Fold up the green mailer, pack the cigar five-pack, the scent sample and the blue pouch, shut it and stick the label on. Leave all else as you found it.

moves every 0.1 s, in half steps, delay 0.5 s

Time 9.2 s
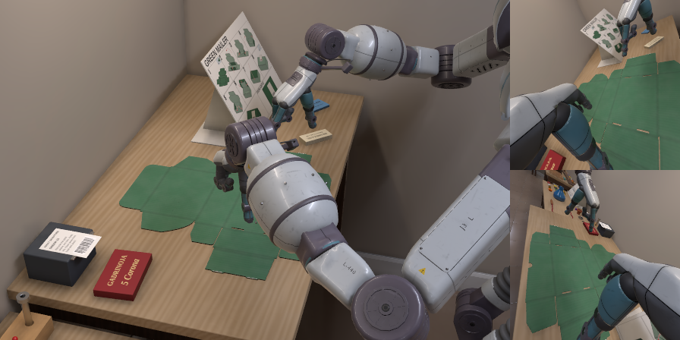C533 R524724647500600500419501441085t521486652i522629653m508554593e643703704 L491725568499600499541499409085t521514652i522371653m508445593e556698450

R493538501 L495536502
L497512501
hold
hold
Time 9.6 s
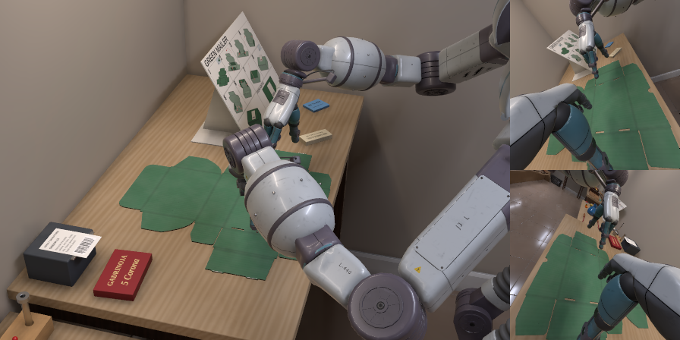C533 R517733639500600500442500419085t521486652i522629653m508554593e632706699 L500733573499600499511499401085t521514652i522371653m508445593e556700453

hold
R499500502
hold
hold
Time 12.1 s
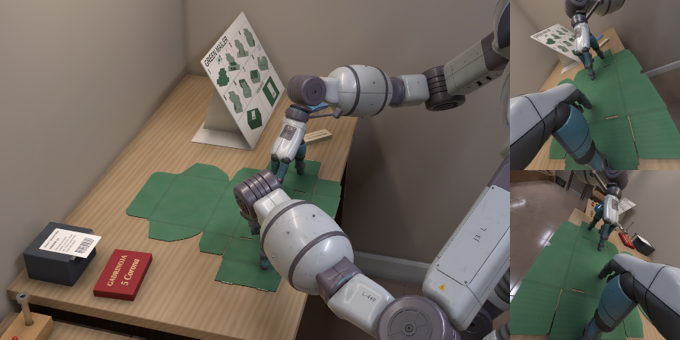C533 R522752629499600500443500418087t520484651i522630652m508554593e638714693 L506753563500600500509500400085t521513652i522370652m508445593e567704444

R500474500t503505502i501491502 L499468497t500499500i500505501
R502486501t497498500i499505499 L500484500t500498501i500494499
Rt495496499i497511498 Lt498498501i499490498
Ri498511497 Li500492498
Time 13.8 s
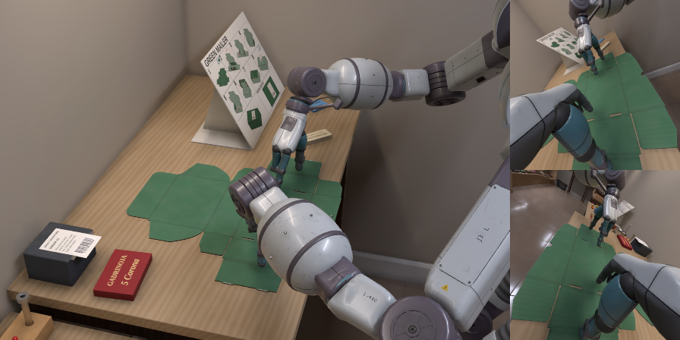C533 R523748633499600499445498417063t522501654i522614656m508554593e639711696 L504748559500600501508501400070t522504654i521381655m508445593e567701440

R505500531i503491485 L488502474503502499500t502490484i503509484
R505502531497498501500t501505491i502491490 L488500474502502501500t502494487i502508489
R504502529t501505496i501496495 L488500474502504501500t501495491i501503495
R504502529497498501500t500501499i499502500 L490502475503504499500t500496497i500499500
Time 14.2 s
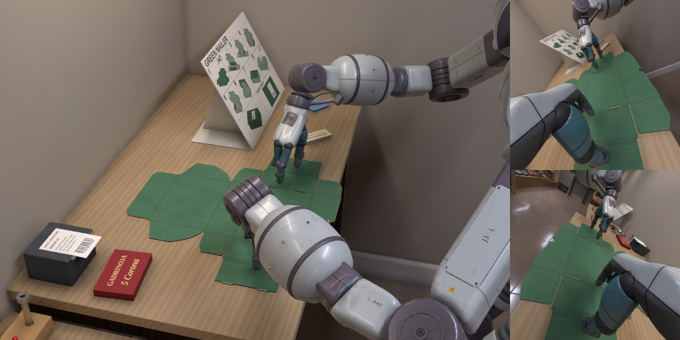C533 R524748640498600497446497416047t522512652i522604654m508554593e642710699 L502748553500600503507503400051t522491653i522395654m508445593e569699437

R503500530t500503499i500499499m500500499 L488502474503502499500t500496497i500502499m500500499
R503502530499498502500t500498500i500498500m500500501 L488502474503502499500t500501500i500501500m500501500
R504500529499498502500t500501500m500500501 L490500475502502501500t500499500i500502500e504486487
R504502529497498501500t500503499i500498499m501500500e508498502 L490502475502502501500t500497500i500502500
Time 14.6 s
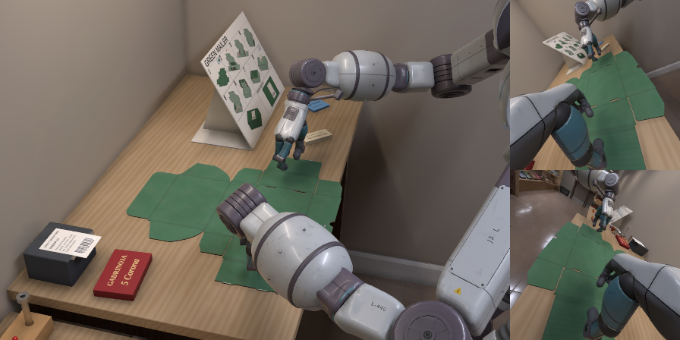C533 R525748646497600495448494415029t524523635i525591636m508554593e644708701 L499748547500600505505505400030t524478637i525409636m508445593e570698434

R503500530497498501500t501508498i501495498m500500496e506498501 L488502474503502499500t501492498i501506498m500500497
R505502531497498501500t500500499i500500501m500500499 L491504473503502499500t500500499i500501500m500499500
R504500524t500499501i500502501m500500501 L491500478502502501500t500501500
R503502513500498500500m500500502 Lm500500502
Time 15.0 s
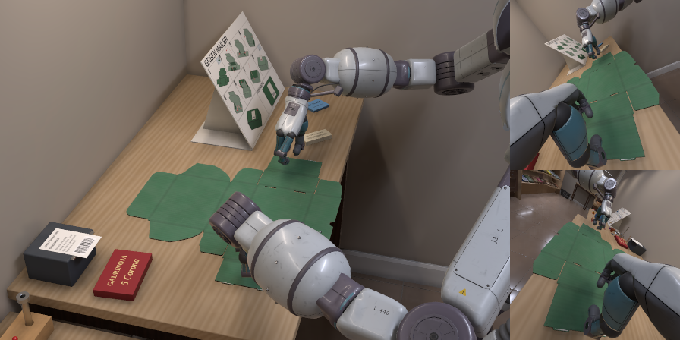C533 R526748653496600494449492414025t524526633i525589635m508554592e647706702 L497748542500600507503507400026t524474633i525410635m508445592e571696432

hold
Li500499500
hold
R501512498 L498510499
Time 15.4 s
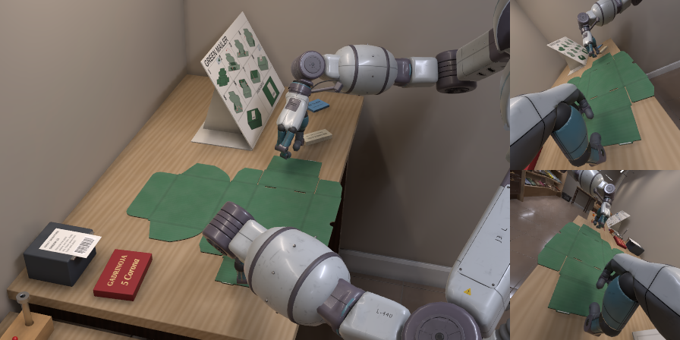C533 R526748659495600491450490414019t524530632i525586634m509554591e649705703 L495748536500600509501509400019t525470632i525414634m508446591e572694429

R502536496 L496534498
R500548496 L499550497
R499540497500502500500 L499542497
R501522498 L498522499
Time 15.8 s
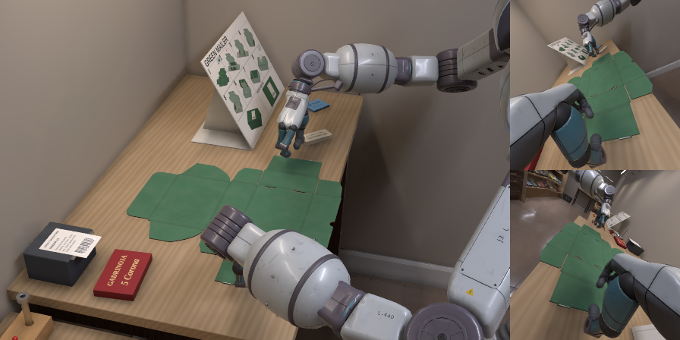C533 R527748661495600491451490413023t524528634i525589635m509554593e649705704 L494748535500600509501509400022t524472633i525412635m508446593e573694429

R503512499 L502508501
hold
Rt501498501 L499506502t500501501
hold
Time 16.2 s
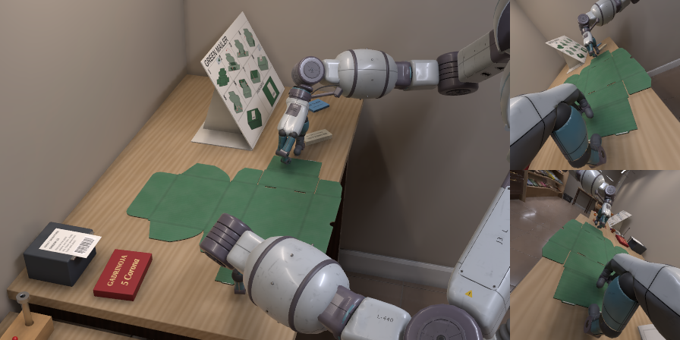C533 R527754660495600491451490413023t524528634i525589635m509554593e649707702 L494755535500600509501509400023t524472633i525411635m508446593e573696430

R501508498i499500500 L499504502
R501506498
R501504498t501498502 L499502502
R499504493i500500501 L501502507
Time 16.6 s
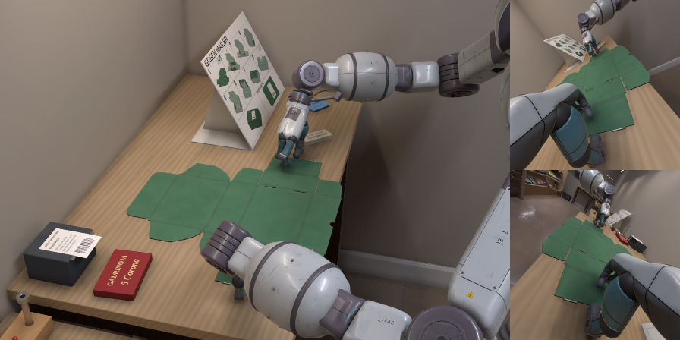C533 R527756660495600492450490414022t524529632i525589635m509554593e650708701 L494757534500600509501509400022t524472632i525411635m508446593e574697431

R498504490 L502502510t501501501
R499504488 L504502511t501501501
R499502488 L502502510
R498502486 L503502513t501500501
R499502502500500500500 L500502500500500500500
Rt502503499 L499502497t501498500
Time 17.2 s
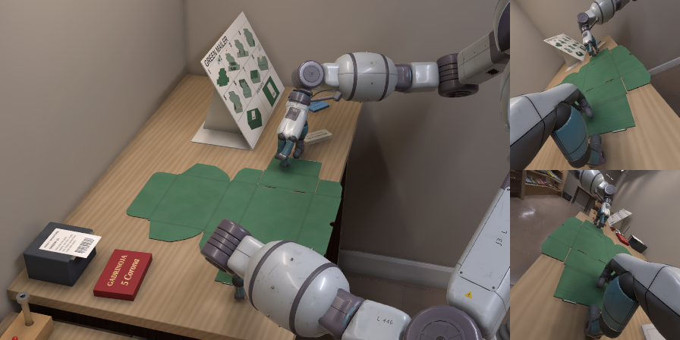C533 R527756660495600492451491414024t524527633i525589635m509554593e649708701 L494757535500600509501509400023t524472633i525411635m508446593e574697431

R500502500 Lt501497499
Rt501502499
Lt500498499
R499500497t501503499
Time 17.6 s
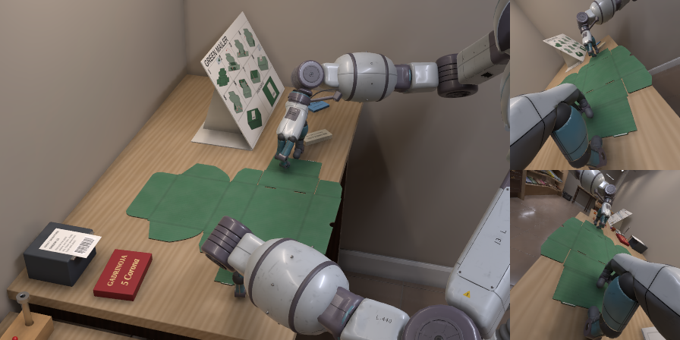C533 R526755659495600492451491413026t523525635i525589636m509554593e649708701 L494756536500600509501509400026t524475635i525411635m508446593e573698432

R497492492 L503494508
R496484485t500503499 L504484515t500497499
R495474482t500504498 L505474518
R496466480t501506497 L506466519t501494497
R494460475t502508496 L509460527
R492460467 L511460537t503492496
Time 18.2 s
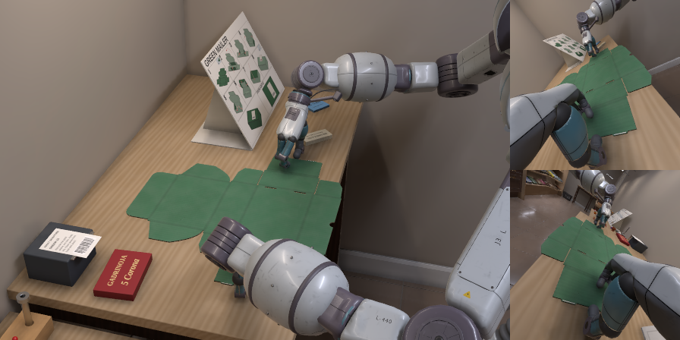C533 R526756659495600492451491413025t525526634i525589636m509554593e649708701 L494757536500600509501509400024t524474634i525411635m508446593e573697431

R488466456t502509496 L513464546
R486474451 L513474551t504491496
R490490462t503508498 L510490538t504491497
hold
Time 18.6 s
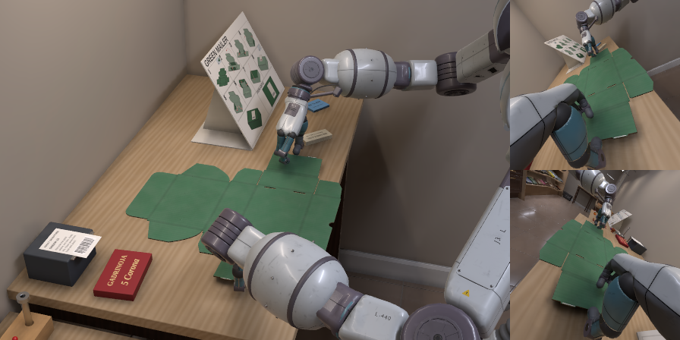C533 R526750658495600493451491413027t523524635i525589636m509554593e648706702 L494751537500600508500508400027t522476636i525411635m508446593e572696431

Rt503504502 Lt502496501
Rt502501503 Lt501499503
Rt502500504 Lt501501504
R499510497t502498504 L500510504t501503504i500499500
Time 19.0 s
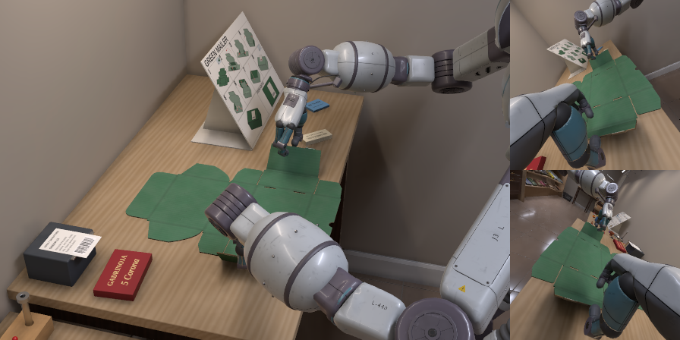C533 R524741651495600493451492413023t523528631i525589636m509554593e644705702 L496742544499600508500508400023t523473631i525411635m508446593e569695433

R496492498t502497505 L500494504t501504504i499496501
R492470498500504500500t502496505 L498470504t500511511i498493506
R471462490498512499500 L494460513499502506500t498517516i497492510
R445472480499520497500t499498500 L489464523498504513500t495515516i497490515
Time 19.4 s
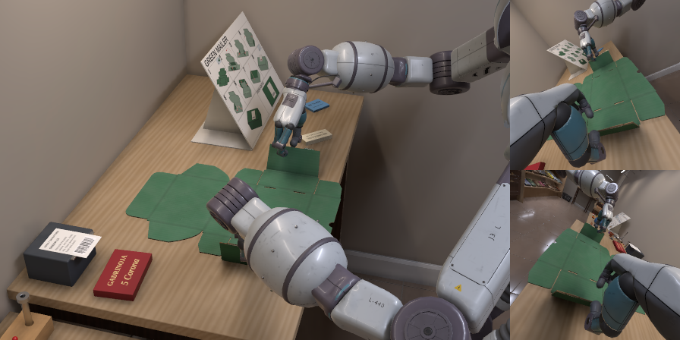C533 R524740649495600493451491413018t524533629i525589636m509554593e643706702 L497741546500600509501509400017t525467628i525411635m508446593e568695434

R420492467498530495500t498499499 L488484539498506517500t497510512i499490513
R401504460499536493500 L482496547499506520500t500509507
R393510454499538493500 L481502553498506521500t501509503i500491503
R391510453501540494500 L481500553498508521500t501509501i500489501
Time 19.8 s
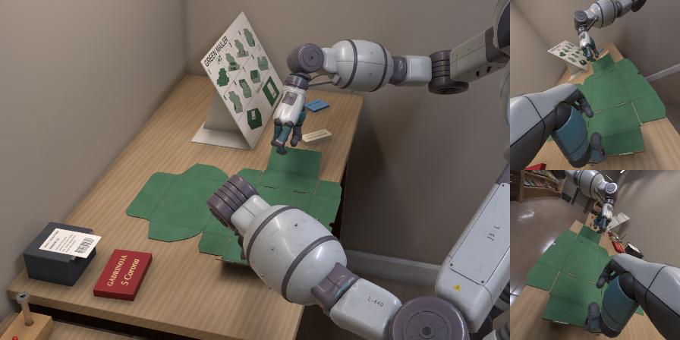C533 R523737649496600492450491414021t526530634i525589636m509554593e642705702 L496738546500600509501509400025t526472635i524407637m508446593e568695434

R393510454500540496500 L482500554497508523500t500511500i500488500
R393508454500540496500 L482500551497506523500t499512500i500489500
R392510456500540496500 L482502551498506521500t499511499i500490498
R391510453500540496500 L481500553497508523500t499508499i500494499
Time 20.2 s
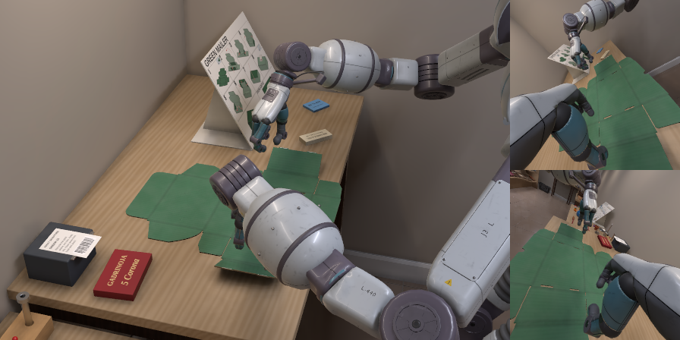C533 R507734642498600492433493426023t525528634i525589636m509554593e629708696 L493733554489599508496507400049t522490652i522394654m508446593e564695438

R397512456500538496500 L480504550497508523500
R404510460500536496500 L482508547499506524500
R417512466501532498500 L482514540502502528500
R428514469503526499500 L482520536505500531500
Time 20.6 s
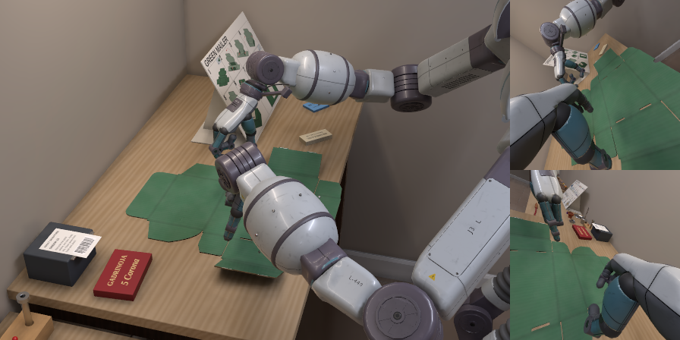C533 R484736633502600490414497449023t524528634i525589636m509554593e609710682 L488733565473596506490504401070t522503654i521379655m508446593e560699446

R437516474501524498500 L481524533506500532500
R439516474501524498500 L481524533507500535500
R440516477501522498500 L480524532506500534500
R441516475501522498500 L480524532506500532500
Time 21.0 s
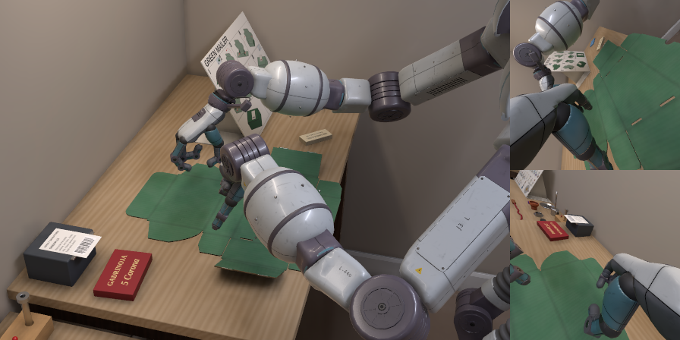C533 R462738623505599488403502474023t524528634i525589636m509554593e591708666 L483734576457590507484500401081t521511653i521373654m508446593e556702454

R439516474501522498500 L481524531507500530500
R439518474501522498500 L481530526505500527500
R438516476501522498500 L479534521504500520500
R440516477501522498500 L476540513501500512500
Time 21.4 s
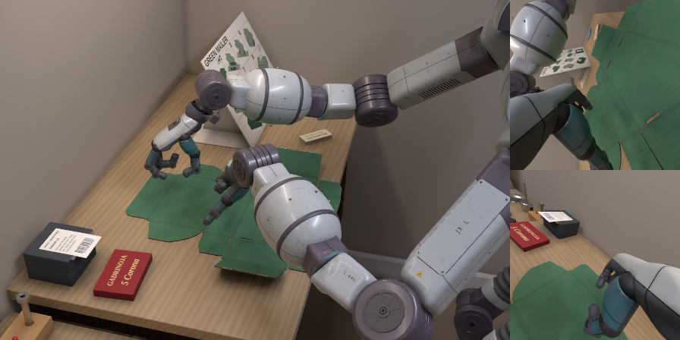C533 R448741617506599487400505493023t524528634i525589636m509554593e580705654 L478738584437577510484500401081t521511653i521373654m508446593e560708458

R459512484501516498500 L479542507
R483504494502508501500 L483540503
R497502501 L492534503502500501500
L496528503
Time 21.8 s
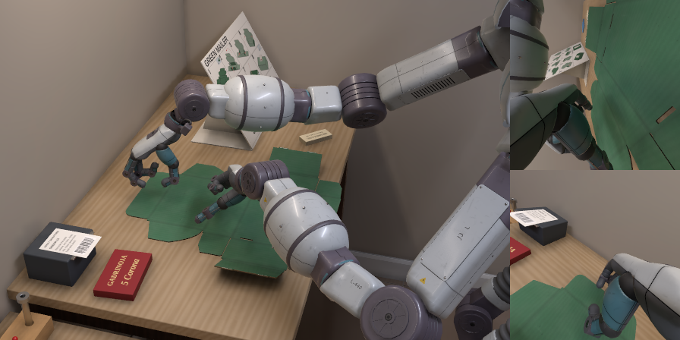C533 R435745611507599485401508509023t524528634i525589636m509554593e569698641 L472742591422562513484500401081t521511653i521373654m508446593e565716463

L500526500
L499532497
L499530497t504498501
L496526498t507498501i504500500
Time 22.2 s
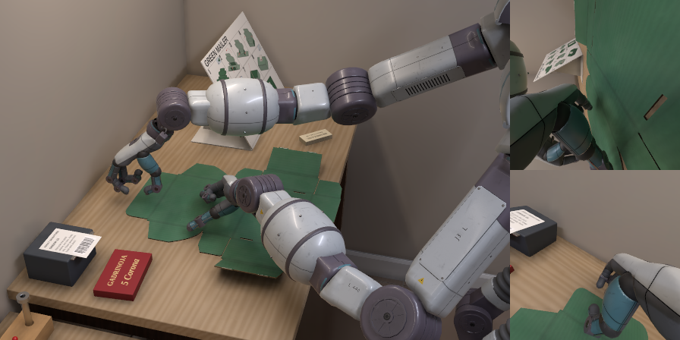C533 R426747608507599484403510520023t524528634i525589636m509554593e562690631 L467751593419558513484499401081t521511653i521373654m508446593e566718467

Lt510498502i506500501
Lt511498502
Lt512497502i507500501
Lt514497502i508500501
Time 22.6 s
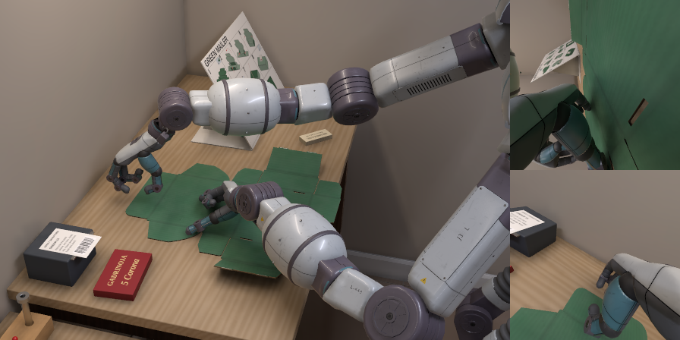C533 R426747608506599485402509520023t524528634i525589636m509554593e562690631 L467754594418556514484500401082t516512652i518373653m508446593e567719468

Lt510497502i506502501
R492504503 Lt507493503i504505502m500500497
Lt506494502i503503501m500501496
Lt507495502i504501501m500500496
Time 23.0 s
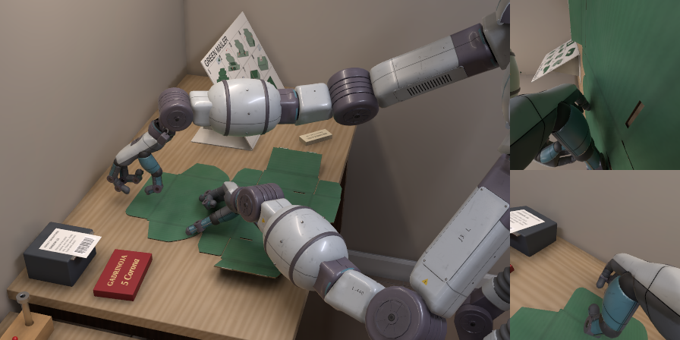C533 R427747608506599485402509520023t524528634i525589636m509554593e562690631 L468755594418556514484501401082t514512652i518373653m508446593e568720468

Lt507496502i504500501m500500497
hold
R495506502 Lt507497502i504500501
R495526502 Lt507496502i504502501m500500501
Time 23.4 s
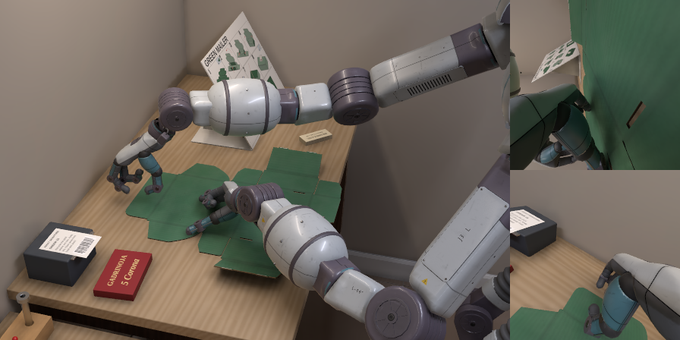C533 R426747608506599485402509520023t524528634i525589636m509554593e562690631 L468754594418556514484501401082t515513651i518375654m508446592e567720468

R497546501
R498548499e500500496 Li504501501
R496534500e497496501 Lt508497502
R500518500e502500510 Li504500501
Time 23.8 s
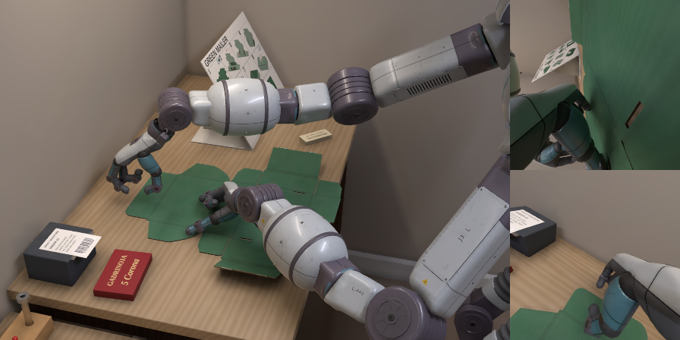C533 R426747608506599485402509520023t524528634i525589636m509554593e562690631 L468755594418556514484501401082t514513651i518374653m508446588e568720468

R510514498e509512518 Li504500501m500500501
R513506497
R513506497i500498499 Lm500500501
R510508498 Li504500501m500500501
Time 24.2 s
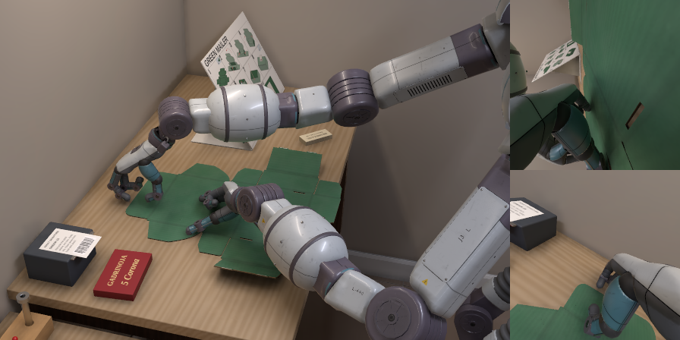C533 R426754608506599485402509520023t524528634i525589636m509554593e561690629 L468755594418556514484502401082t514513651i518375654m508446589e568720468

Ri501492498 Lt507498502
Ri501490498 Lm500500501
Ri501488497 Lt507497502i504501501
Ri501487497
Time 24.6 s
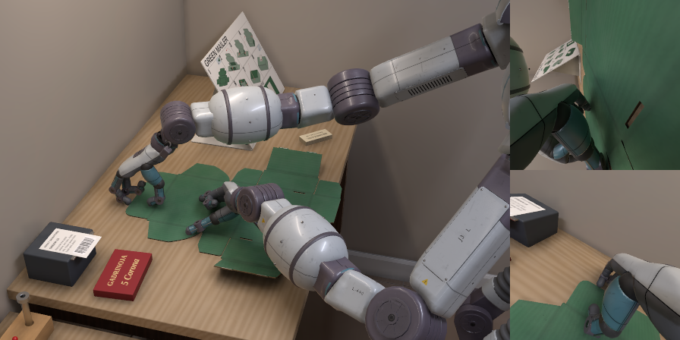C533 R428755608505599485402508520025t524528634i525593636m509554593e563691632 L468755594418556514484501401082t514512651i518374653m508446589e568720468

R507508499i502486496 L491524500t508498502
R512506499i502485496 L487524500
R513494497i503483495 L487524500
R515478496i503480494
